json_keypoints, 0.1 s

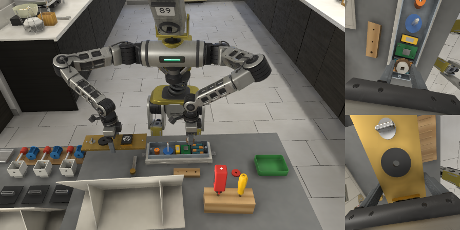R 353 -262 96, 0 0 -100, -100 -9 0, 97. L 328 94 112, 0 -1 -100, -99 -10 0, 38. Base. Camera 1195 113 948, -78 -9 -62, -9 100 -3
{"right": {"points": [352.4, -262.2, 215.9, 410.9, -256.5, 96.1, 294.6, -267.0, 95.7]}, "left": {"points": [328.1, 94.9, 232.0, 299.1, 91.1, 112.0, 357.1, 97.1, 112.0]}, "base": [0.0, 0.0, 0.000]}

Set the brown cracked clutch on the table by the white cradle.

{"right": {"points": [352.4, -261.7, 217.2, 405.9, -256.6, 97.4, 299.5, -266.1, 97.0]}, "left": {"points": [325.6, 148.9, 224.8, 315.5, 147.5, 104.8, 335.4, 149.6, 104.7]}, "base": [-0.2, 0.0, 0.000]}
